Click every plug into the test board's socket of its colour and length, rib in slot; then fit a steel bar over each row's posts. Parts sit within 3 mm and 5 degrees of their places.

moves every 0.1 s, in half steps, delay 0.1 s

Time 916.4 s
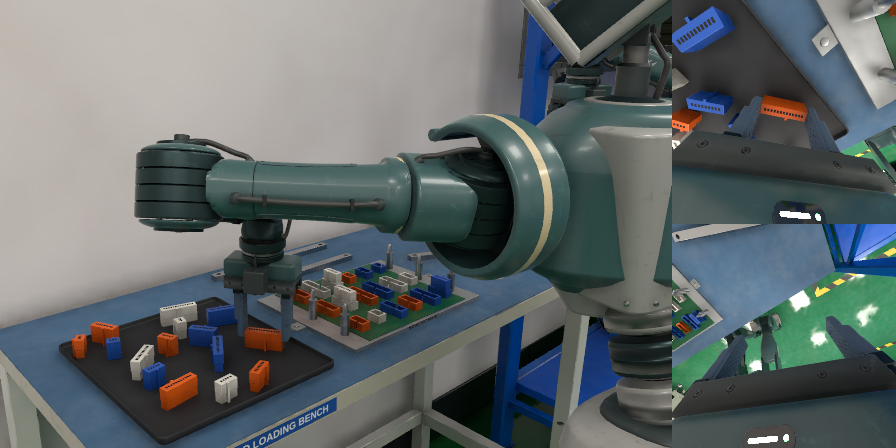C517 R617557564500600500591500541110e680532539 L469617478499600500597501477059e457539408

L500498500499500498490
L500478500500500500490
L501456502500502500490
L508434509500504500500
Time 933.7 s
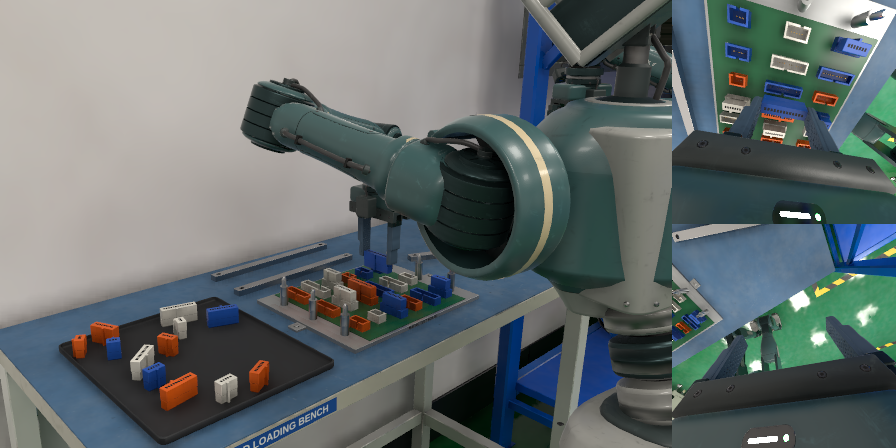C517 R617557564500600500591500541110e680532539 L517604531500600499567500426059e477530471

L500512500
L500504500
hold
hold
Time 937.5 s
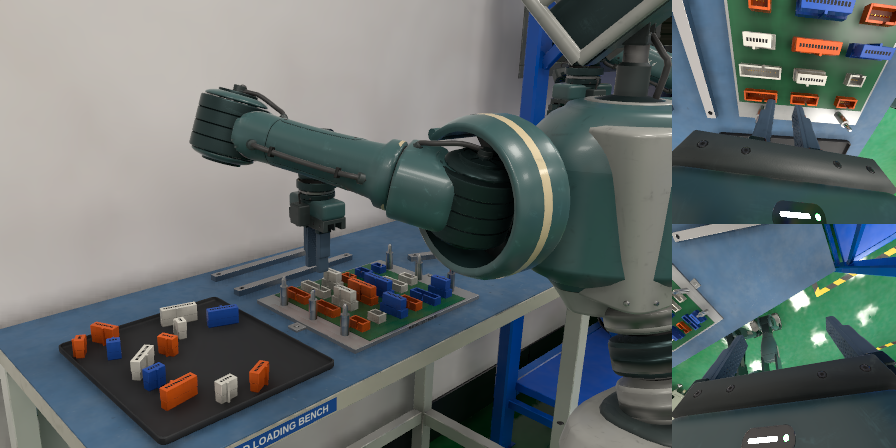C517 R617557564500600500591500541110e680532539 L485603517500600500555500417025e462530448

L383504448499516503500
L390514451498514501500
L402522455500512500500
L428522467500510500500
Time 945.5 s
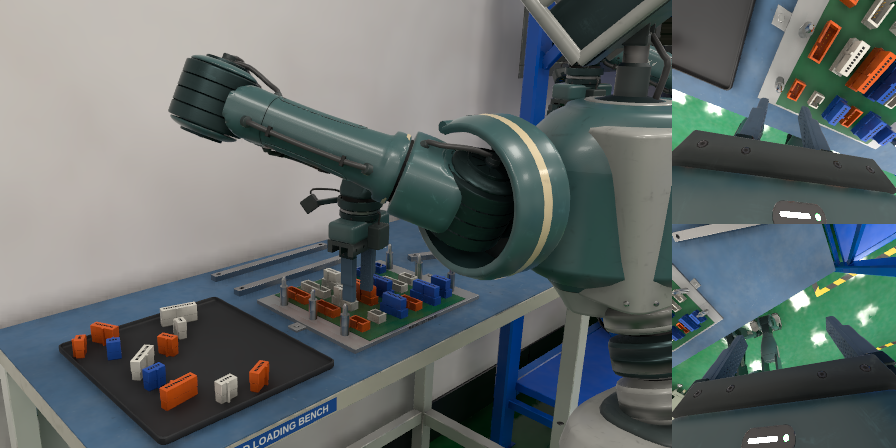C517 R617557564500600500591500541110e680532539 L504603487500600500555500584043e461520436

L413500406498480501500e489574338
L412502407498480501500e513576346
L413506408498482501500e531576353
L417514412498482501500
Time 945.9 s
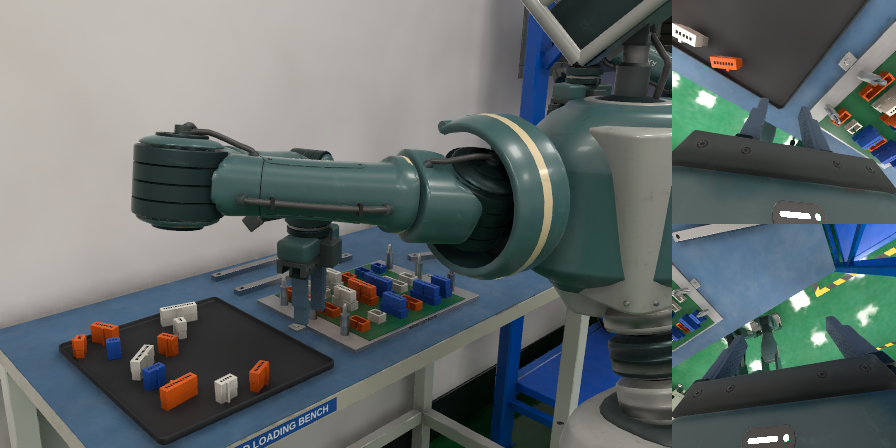C517 R617557564500600500591500541110e680532539 L485604466501600501541499591043e459536400

L424522420497484502500
L444522440497488502500
L465518463498492501500
L482510483
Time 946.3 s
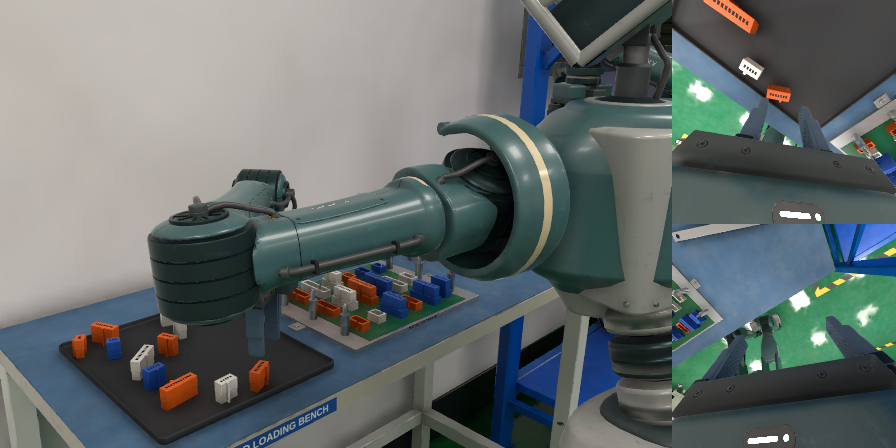C517 R617557564500600500591500541110e680532539 L472608451500600501531499595043e469549377

hold
hold
hold
L501514502
L501526502
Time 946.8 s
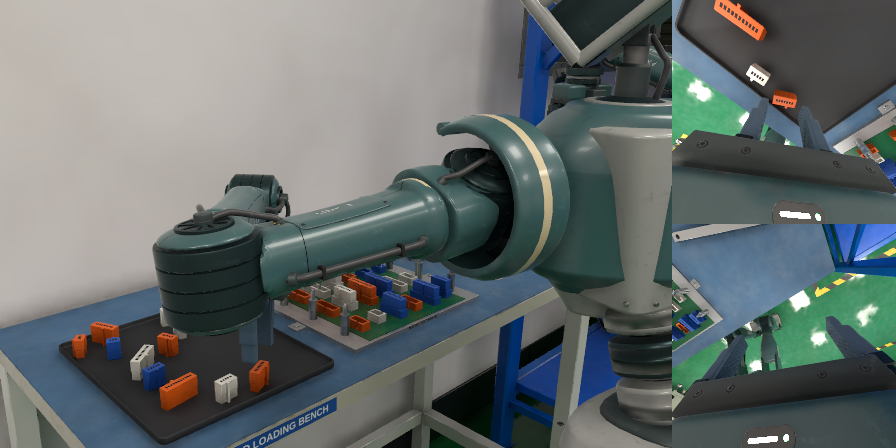C517 R617557564500600500591500541110e680532539 L470608450500600500531500595043e470550375

L501532502500502500500
L500532500
L500524500
L500516500500500500460
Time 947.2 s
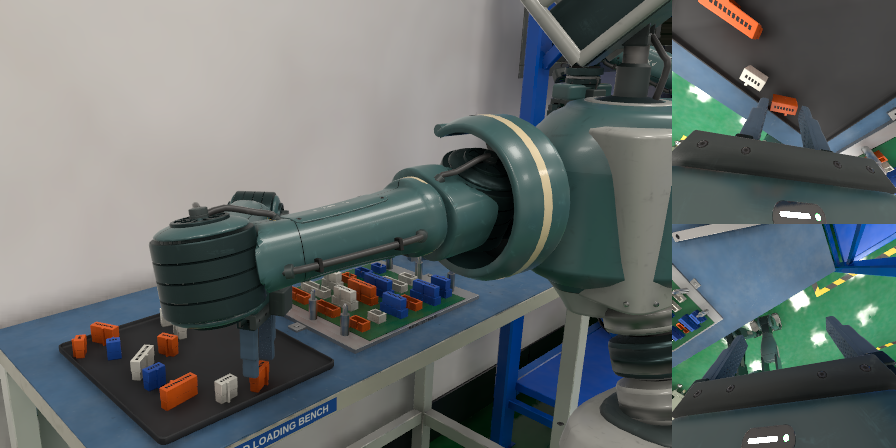C517 R617557564500600500591500541110e680532539 L471615450500600500532500595043e469549376

L500508500500500500460
L500502500500500500460
L500500500500500500490
L500496500500500500490
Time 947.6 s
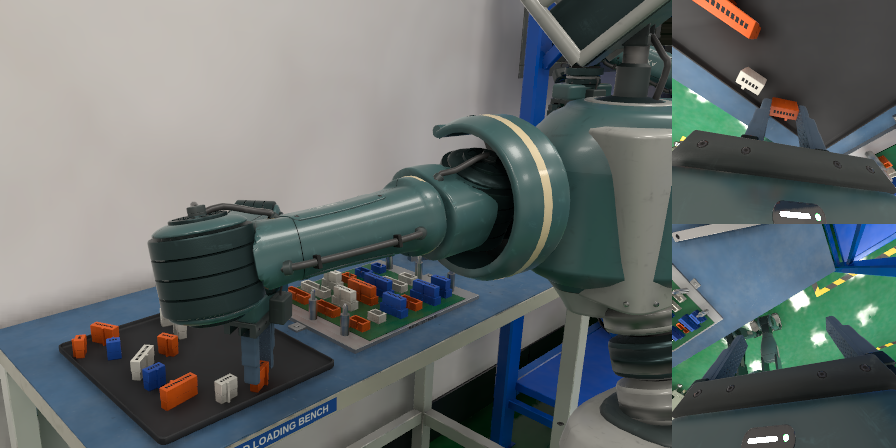C517 R617557564500600500591500541110e680532539 L470617450500600500532500595035e469549377

L500478500500500500490
L501456502
L508436509500506500500
L519428519500518500500
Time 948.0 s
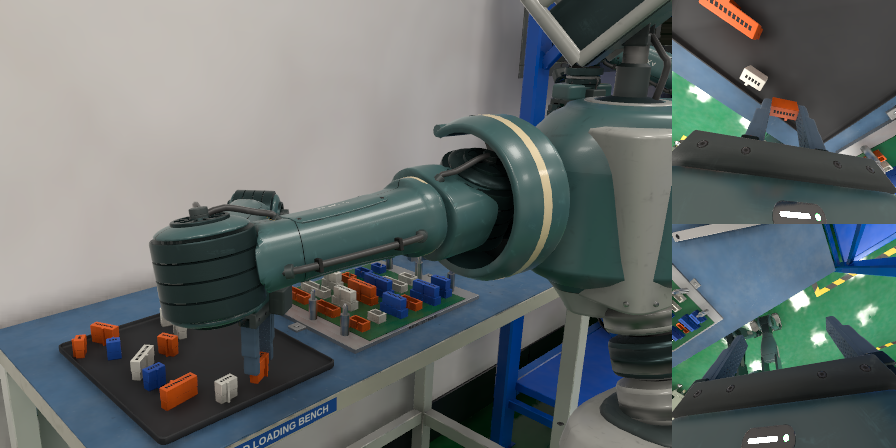C517 R617557564500600500591500541110e680532539 L470612451500600500531500595035e469549376

L542442545500542500500
L563464571497564499500
L579484590497578499500
L589496598502586499500
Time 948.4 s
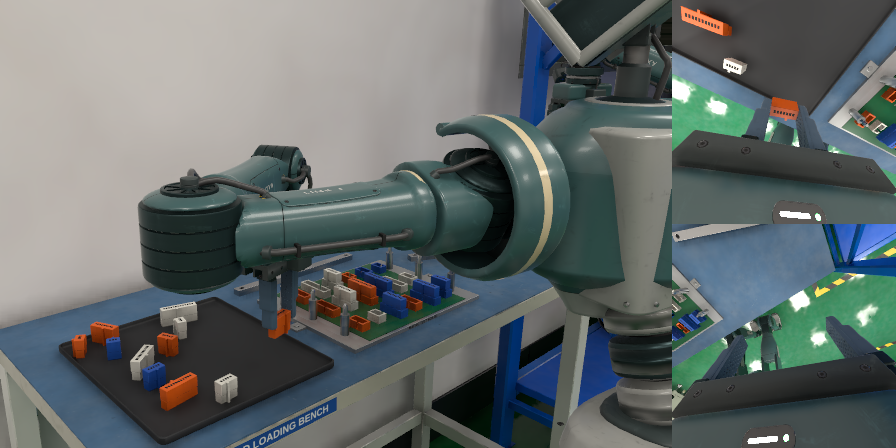C517 R617557564500600500591500541110e680532539 L479600460499600499558501581035e463543387

L593500600502590499500e475448657
L594500602501592497500e492452662
L594502602501592497500e510468661
L592502603502592499500e527480653
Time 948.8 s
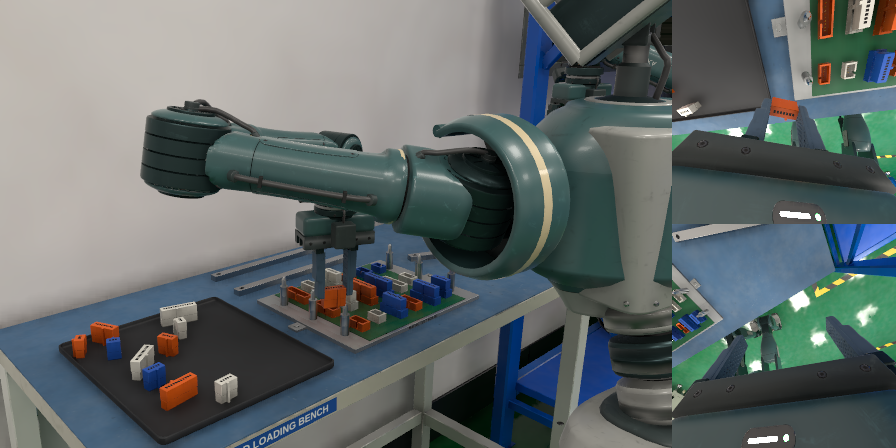C517 R617557564500600500591500541110e680532539 L499599482499600499596501526035e457531422

L592500603502592499500e544486647
L591502601502590499500
L585506591501584497500
L573512580501572497500
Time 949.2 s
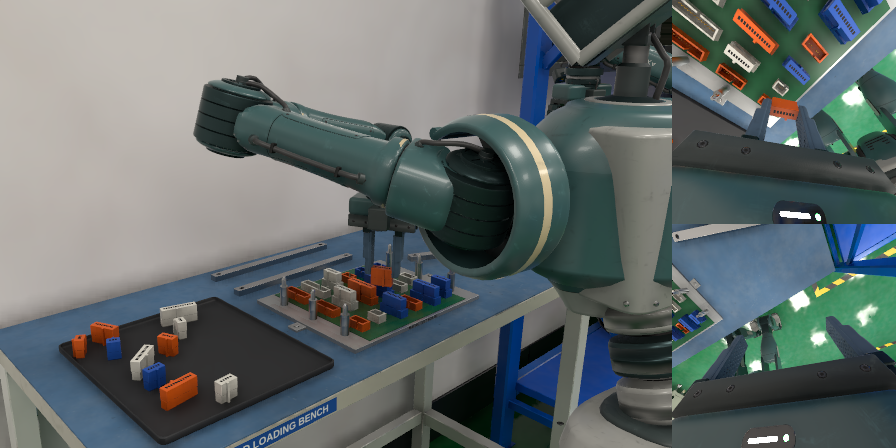C517 R617557564500600500591500541110e680532539 L519599504499600499591500458035e466528454

L548524555503548498500
L523534530504526500500
L506532513502510499500
L500526504
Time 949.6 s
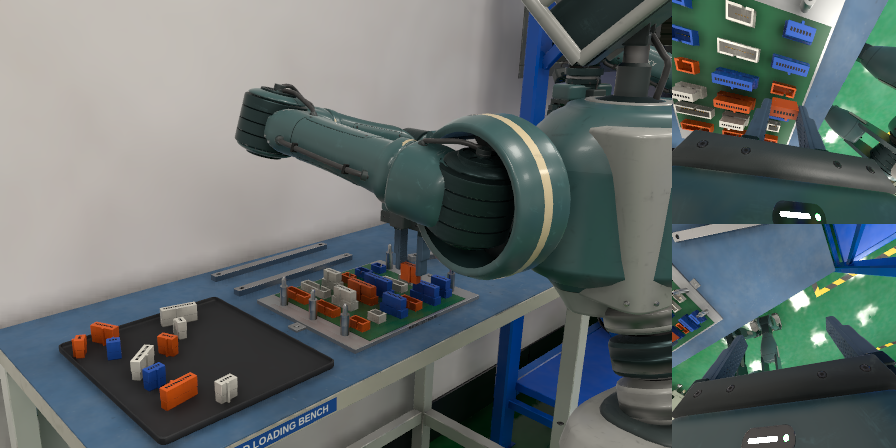C517 R617557564500600500591500541110e680532539 L530604516500600500568500427035e475532469

L498514501
hold
hold
L500500500
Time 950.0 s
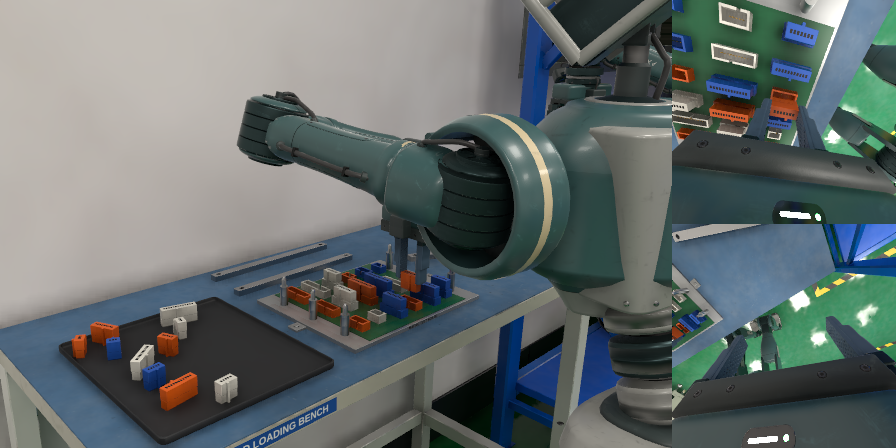C517 R617557564500600500591500541110e680532539 L530607516500600500567500426035e475534470

L500502500
L501508502
L501516502500502500500
L500518500
L500516500
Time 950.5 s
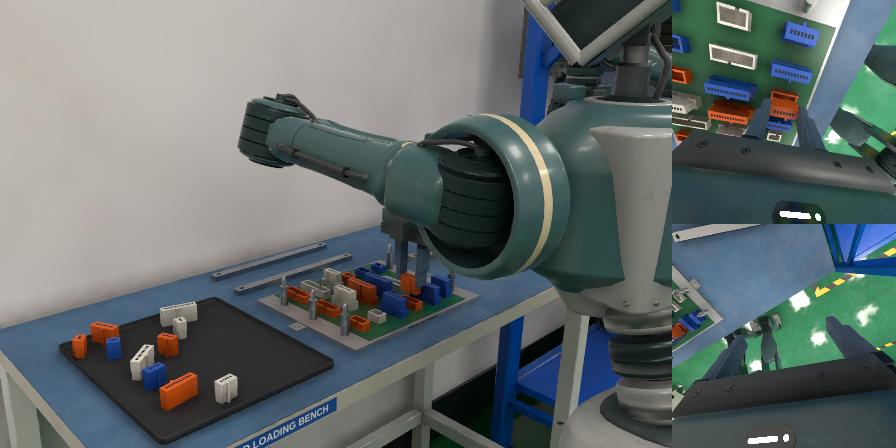C517 R617557564500600500591500541110e680532539 L530609517500600500567500426035e475535470

L500516500
L500518500
L500520500
L500522500
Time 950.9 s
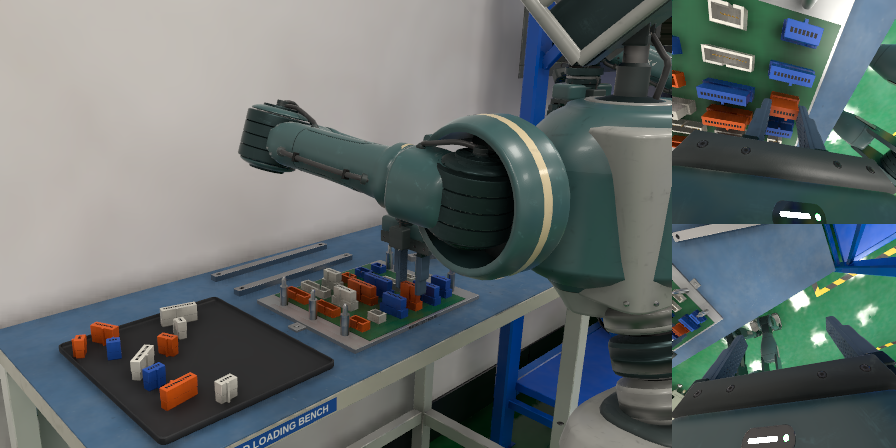C517 R617557564500600500591500541110e680532539 L530613516500600500567500425035e475537471

L500524500e502504503
L500526500
L500520500
hold
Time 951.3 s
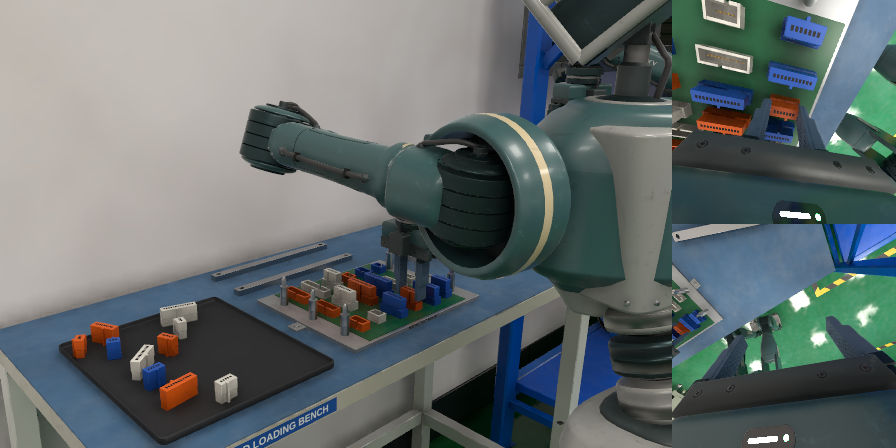C517 R617557564500600500591500541110e680532539 L530615516500600500567500425035e475537471

L500510500
L500500500
L500498500
hold
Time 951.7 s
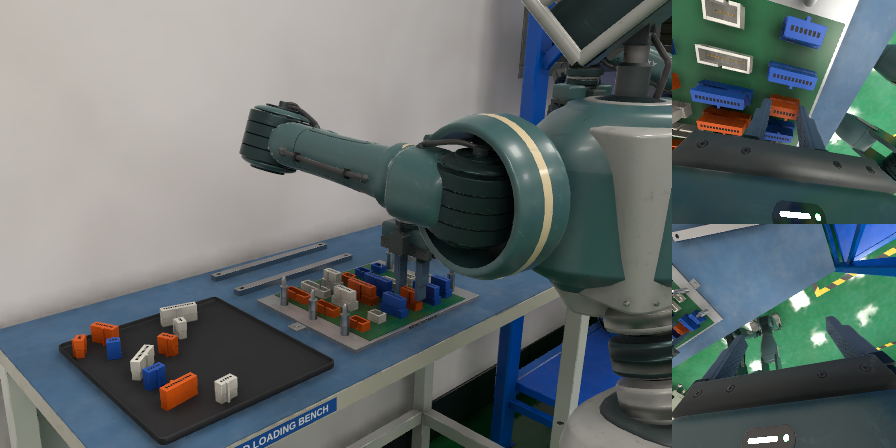C517 R617557564500600500591500541110e680532539 L530615516500600500567500425035e475537471

hold
hold
L500498500500500500510
L500498500500500500506
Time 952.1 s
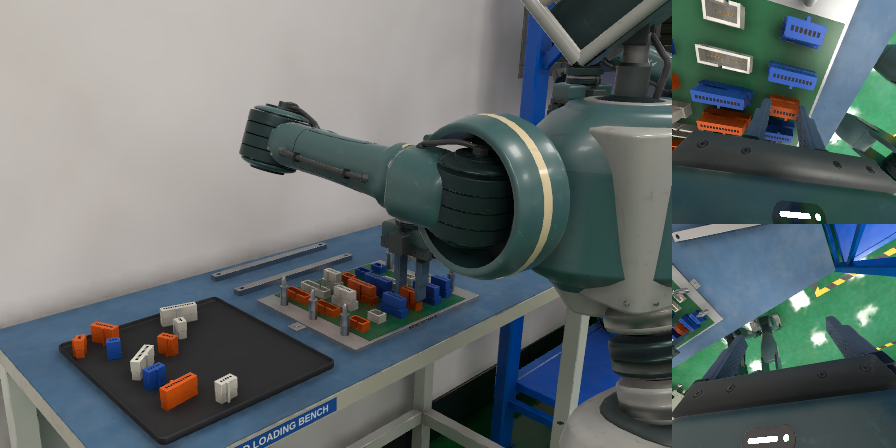C517 R617557564500600500591500541110e680532539 L530615516500600500567500425035e475537471

hold
hold
L500498500
L500482500
L497462499
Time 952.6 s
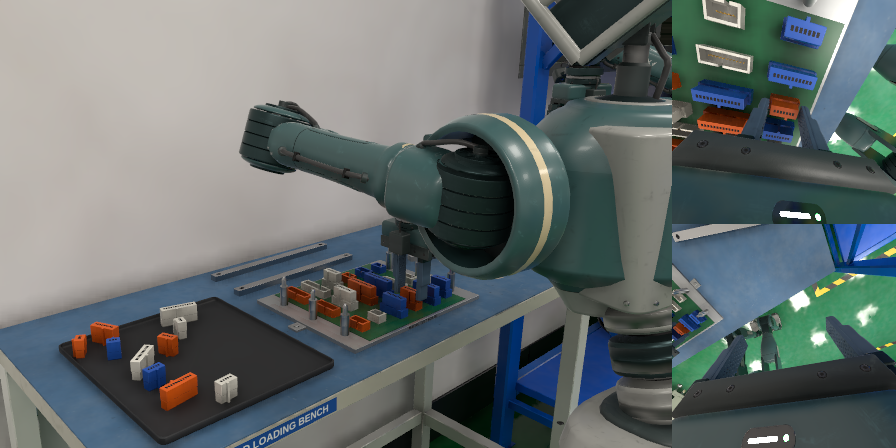C517 R617557564500600500591500541110e680532539 L530615516500600500567500425041e475537471

L484452493500498500500
L467450485500496500494
L435468472500492500500
L406488459500488500500
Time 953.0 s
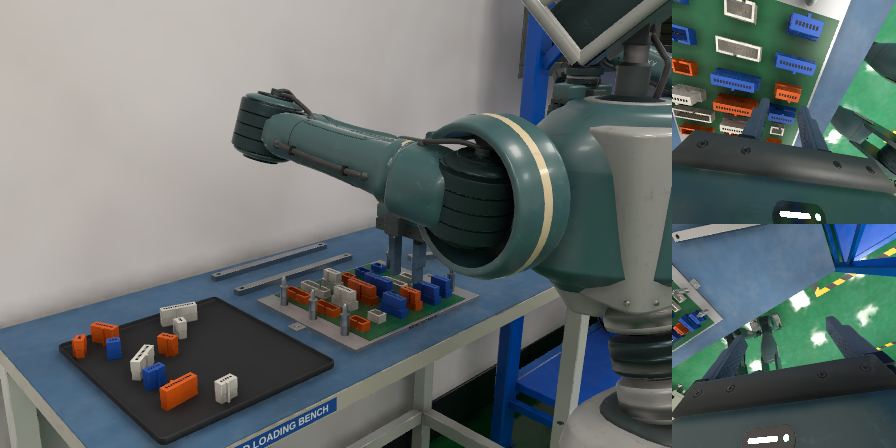C517 R617557564500600500591500541110e680532539 L527605515500600500568500426036e472532466

L388498452500486500500
L381500449498484501500e454500395
L379500446498484501500e463500391
L379500446498486501500
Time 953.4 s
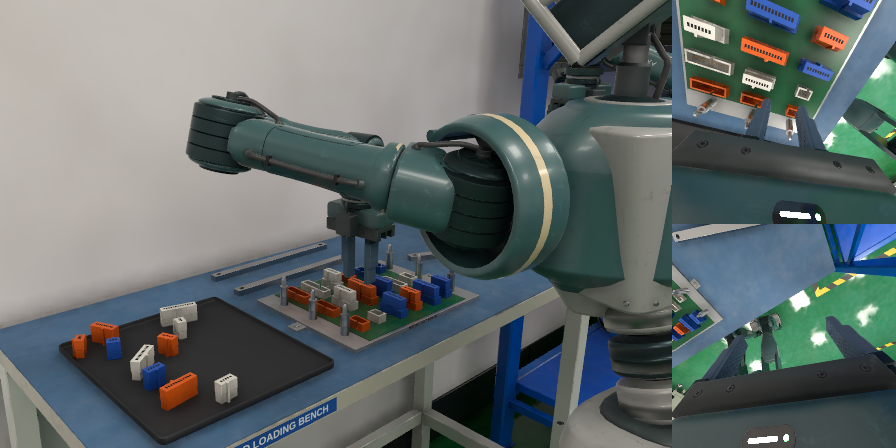C517 R617557564500600500591500541110e680532539 L504603505500600500575500434035e461532445

L380500447500486500500
L378502448500484500500
L378500448499484503500
L379500446499484503500
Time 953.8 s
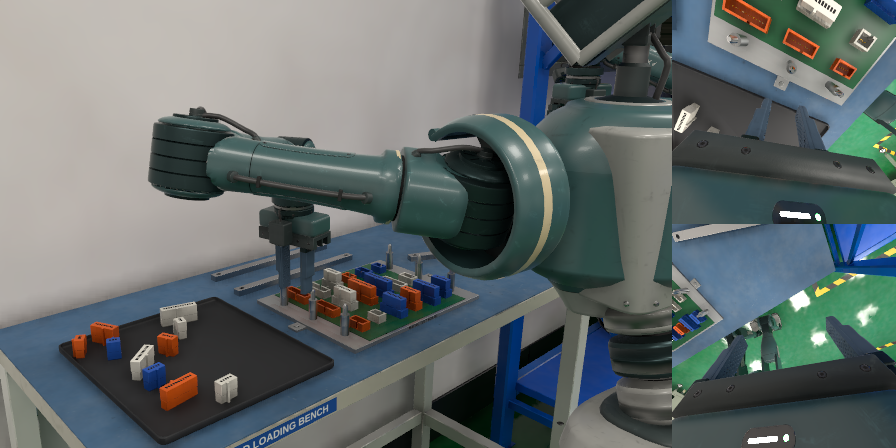C517 R617557564500600500591500541110e680532539 L477603493501600500582500443035e456535422

L380500447500484500500e505508436
L381504449498486501500e506504449
L388512452498486501500
L397522456498486501500
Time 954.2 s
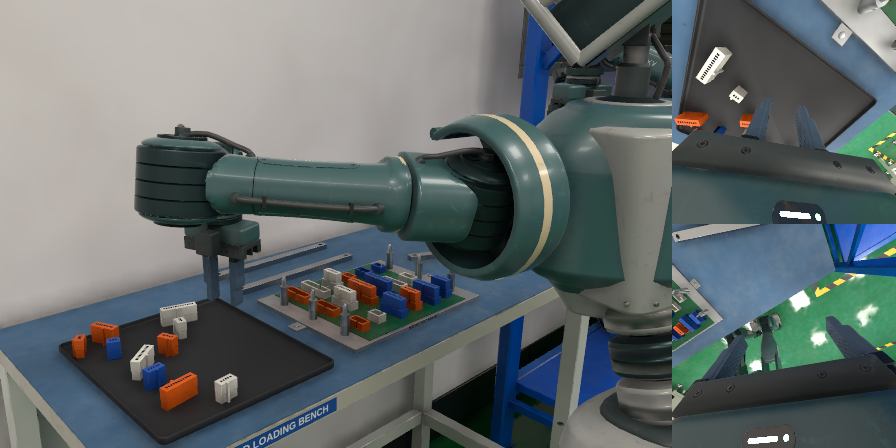C517 R617557564500600500591500541110e680532539 L450604481500600500588500453035e457538407

L422522466501490502500
L452518480501494502500
L479510492
L494504499
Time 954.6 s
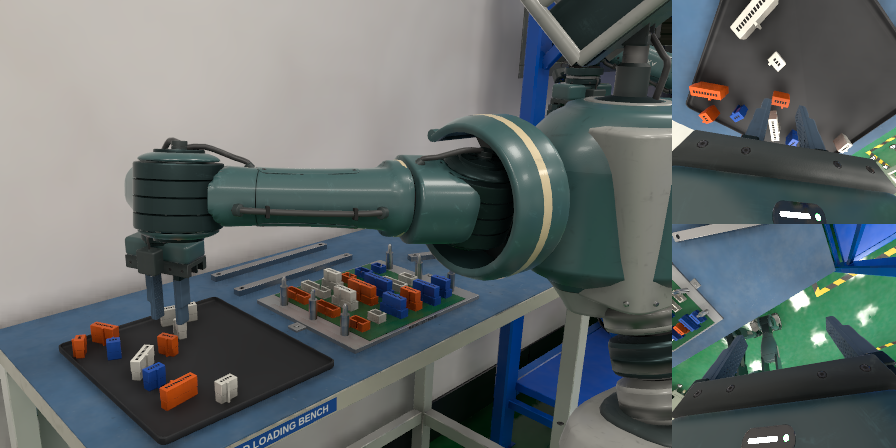C517 R617557564500600500591500541110e680532539 L433608473500600500592500460035e458540404

hold
hold
L501512502
L501524502
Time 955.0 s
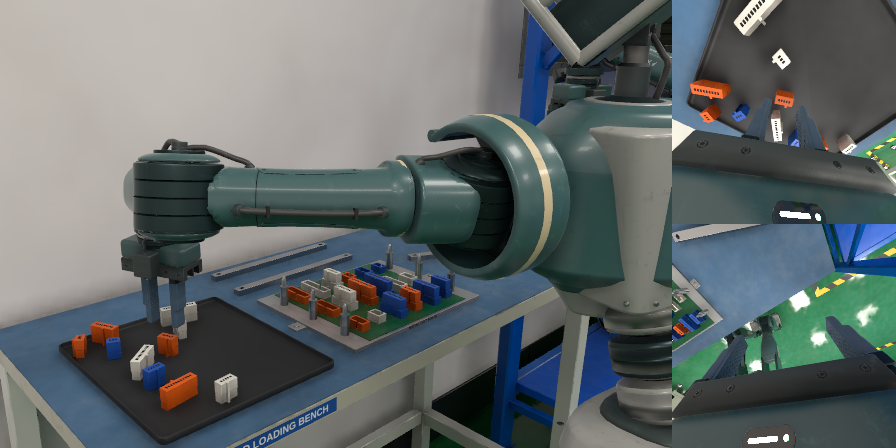C517 R617557564500600500591500541110e680532539 L432609473500600500592500460035e458540404

L500530500
L500530500500502500500
L500524500
L500518500500500500465
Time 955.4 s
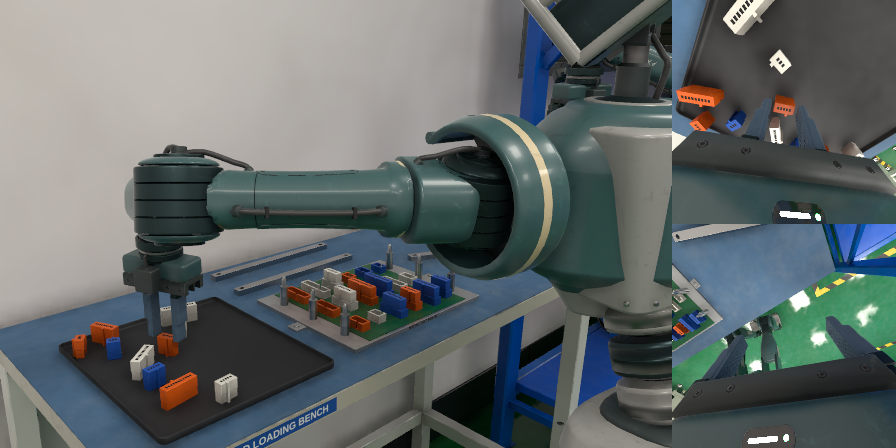C517 R617557564500600500591500541110e680532539 L433615473500600500591500460035e457542405

hold
hold
hold
L500498500
L500478500
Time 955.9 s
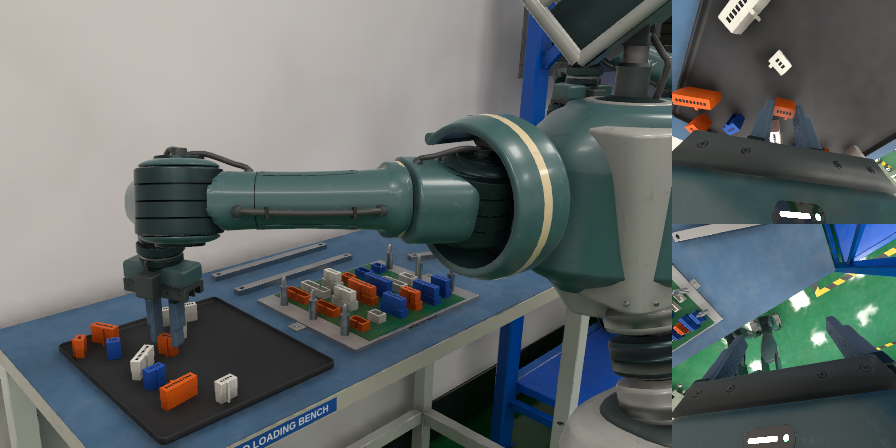C517 R617557564500600500591500541110e680532539 L433617473500600500592500460027e457542405

L501456502
L512434504500502500500
L529424508500504500500
L563442518500510500500e502480496
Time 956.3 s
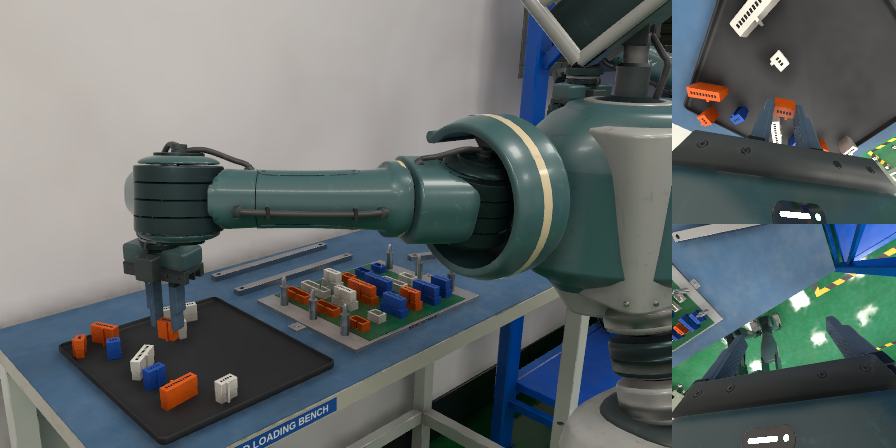C517 R617557564500600500591500541110e680532539 L434608474500600500591500459027e458541404

L595466528500516500500
L617486533498520501500
L628498536499520498500
L635502539499522498500
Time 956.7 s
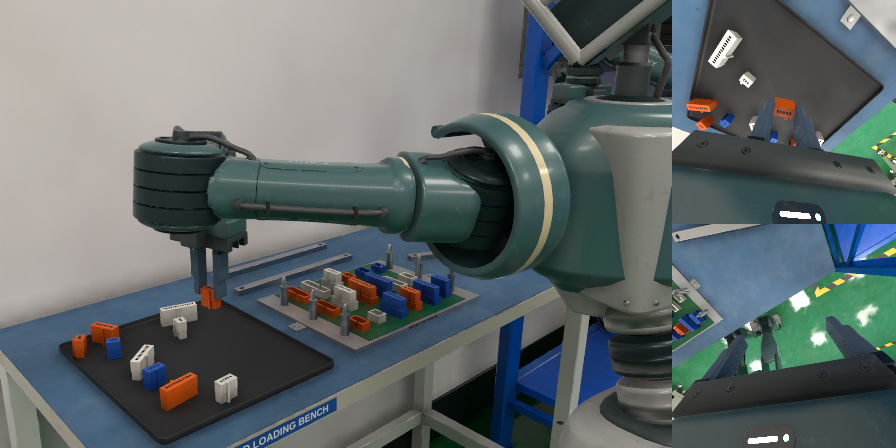C517 R617557564500600500591500541110e680532539 L452599479499600500586501450027e458537405

L635500539499522498500e495478564
L635500539499522498500e497472575
L632502538501522497500
L624506536501520497500
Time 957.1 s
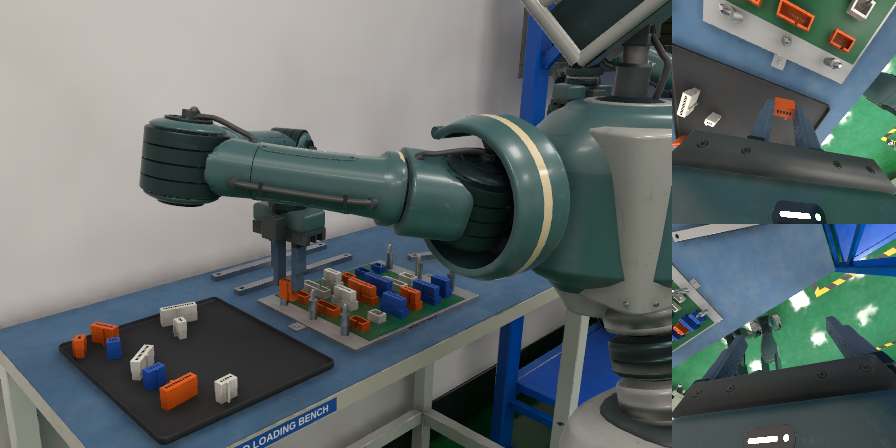C517 R617557564500600500591500541110e680532539 L482599488499600500577500436027e457533418

L609512531501516497500
L575524522502512499500
L539534513
L515534505499502498500
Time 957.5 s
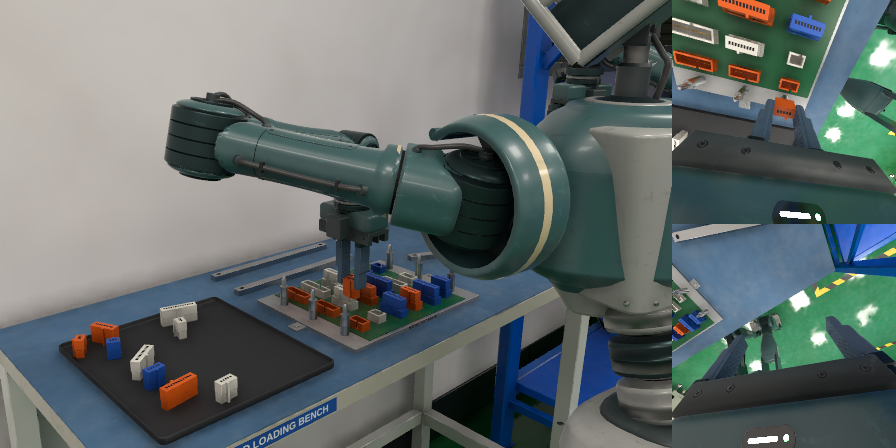C517 R617557564500600500591500541110e680532539 L505602494499600500568500427027e459532437

L504526502
L500514500
hold
hold
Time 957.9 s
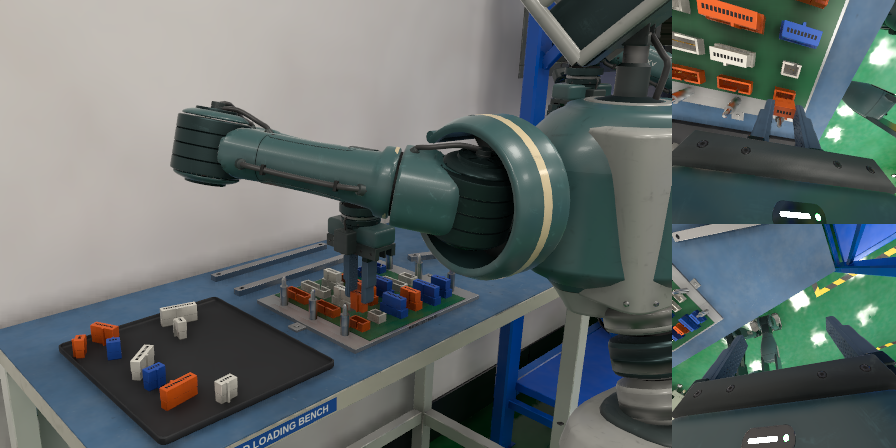C517 R617557564500600500591500541110e680532539 L507607495500600499567499426027e459534440

hold
L501506502e502492503
L501512502501502502500e500498504
L500514500e500504504
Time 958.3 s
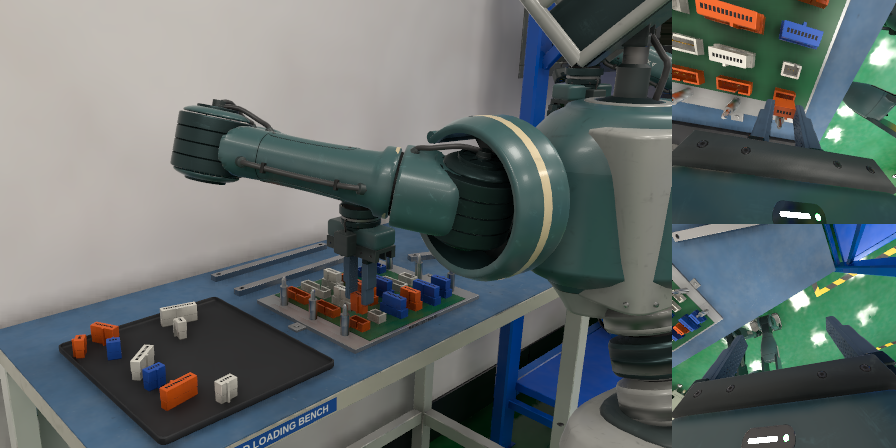C517 R617557564500600500591500541110e680532539 L507608495500600500567500426027e459534440

L500516500
L500516500
L500516500
L500520500
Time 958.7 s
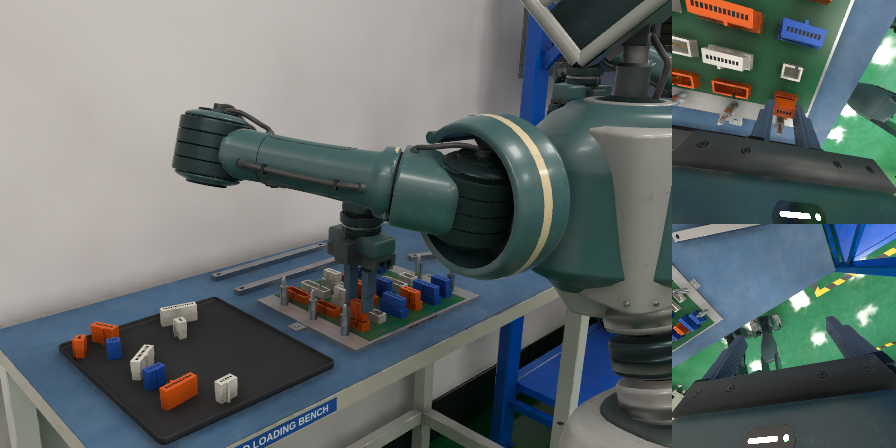C517 R617557564500600500591500541110e680532539 L507612495499600500567500425027e459535441

L500522500
L498524501
L498526501
L498522501
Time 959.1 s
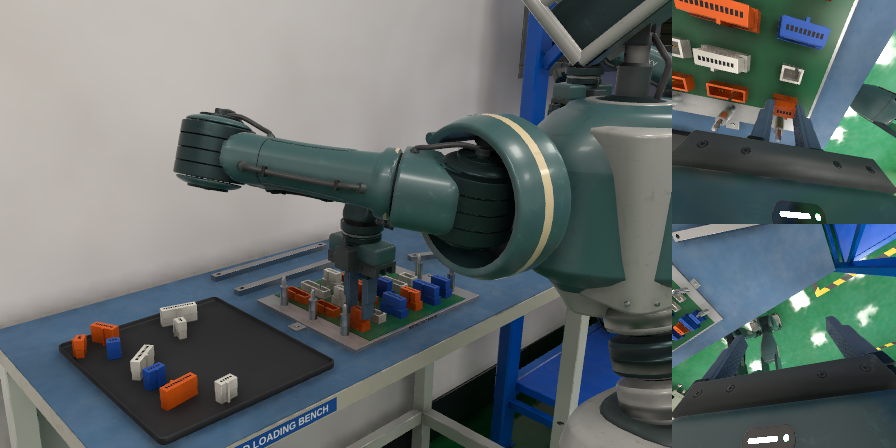C517 R617557564500600500591500541110e680532539 L507615495499600500567500425027e459537442

L498518501
L498508501
L500500500
L500498500
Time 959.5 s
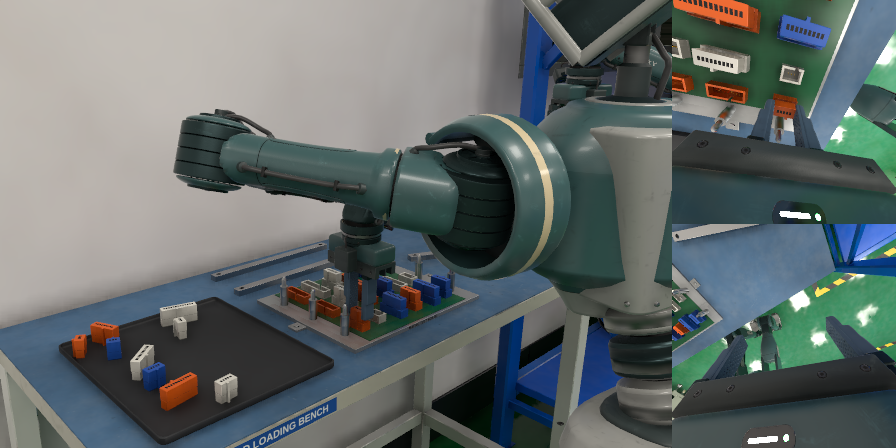C517 R617557564500600500591500541110e680532539 L507615495499600500567500425027e459537442

L500498500502500499500
hold
hold
L500498500500500500510
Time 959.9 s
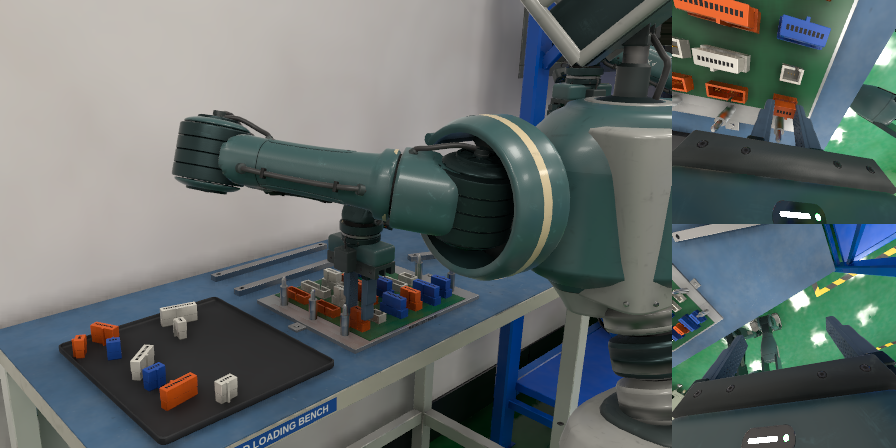C517 R617557564500600500591500541110e680532539 L507615495500600500567500425027e459537441

L500498500500500500506
hold
hold
L500496500
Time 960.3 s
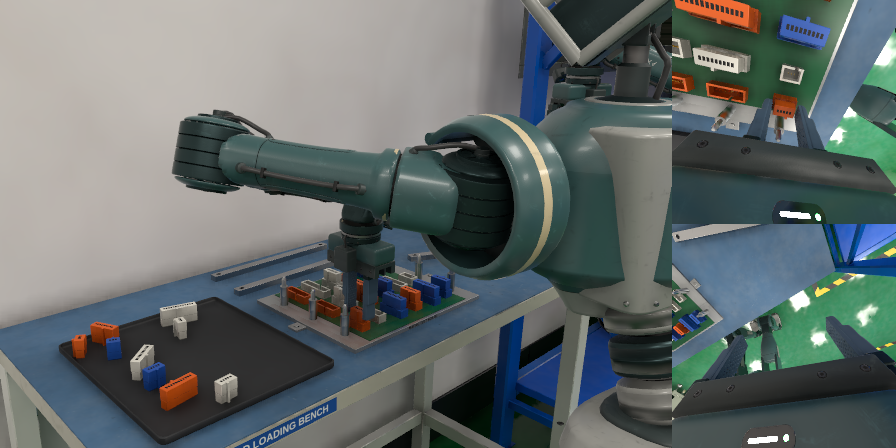C517 R617557564500600500591500541110e680532539 L507614495500600500567500425033e459537441

L500482500
L497466499
L490456492500508500500
L482452478500518500503
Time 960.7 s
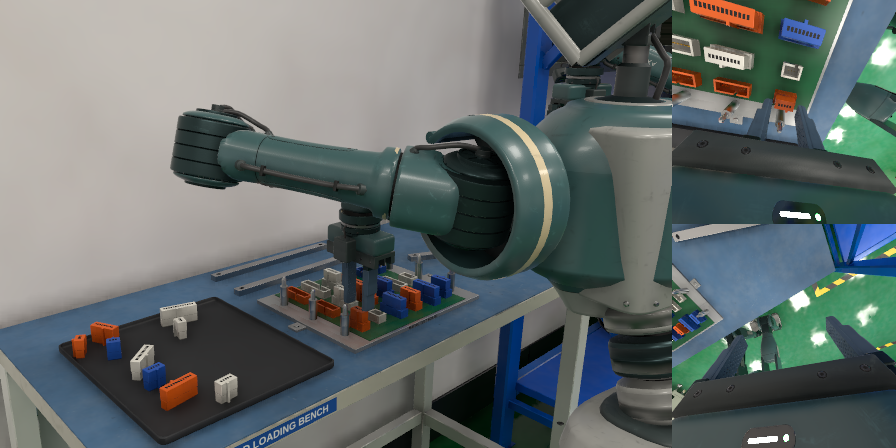C517 R617557564500600500591500541110e680532539 L506609494500600500566500425033e459535440

L460466454498534501500
L440488434498550501500e487502400
L428498418500562500500e493514370
L421500410500570500500e505524360
